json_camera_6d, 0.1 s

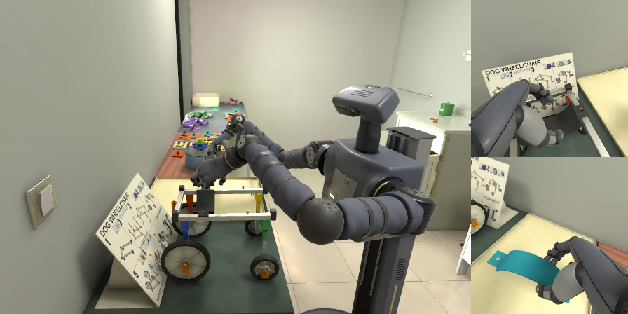R -79 12 1509, 5 100 -7, -99 4 -10, 42, tips 16 17 124, 24 73 125, 7 73 125, -10 43 56, -22 42 51. L -83 82 1017, -10 63 77, 99 2 11, 57, tips 15 -12 124, 23 -84 125, 6 -84 125, -10 -40 65, -21 -39 59. Base. Camera 1523, 1 -94 -35
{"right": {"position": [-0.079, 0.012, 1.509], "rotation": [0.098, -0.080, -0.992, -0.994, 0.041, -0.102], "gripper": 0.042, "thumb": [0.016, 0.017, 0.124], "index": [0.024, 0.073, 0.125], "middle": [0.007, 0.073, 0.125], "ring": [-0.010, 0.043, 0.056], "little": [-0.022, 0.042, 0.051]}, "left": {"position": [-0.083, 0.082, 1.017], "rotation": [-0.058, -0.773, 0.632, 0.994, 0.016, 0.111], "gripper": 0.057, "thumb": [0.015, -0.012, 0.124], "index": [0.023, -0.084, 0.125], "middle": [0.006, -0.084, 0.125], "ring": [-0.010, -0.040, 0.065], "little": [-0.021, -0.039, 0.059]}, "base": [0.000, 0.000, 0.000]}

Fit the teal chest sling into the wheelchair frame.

{"right": {"position": [-0.078, -0.006, 1.463], "rotation": [0.138, -0.208, -0.968, -0.986, 0.067, -0.155], "gripper": 0.027, "thumb": [0.018, 0.040, 0.119], "index": [0.023, 0.061, 0.123], "middle": [0.006, 0.062, 0.122], "ring": [-0.010, 0.044, 0.056], "little": [-0.021, 0.041, 0.051]}, "left": {"position": [-0.075, 0.075, 1.010], "rotation": [-0.053, -0.862, 0.504, 0.992, 0.013, 0.126], "gripper": 0.063, "thumb": [0.015, -0.008, 0.124], "index": [0.023, -0.085, 0.125], "middle": [0.006, -0.086, 0.125], "ring": [-0.010, -0.040, 0.066], "little": [-0.021, -0.039, 0.060]}, "base": [0.000, 0.000, 0.000]}
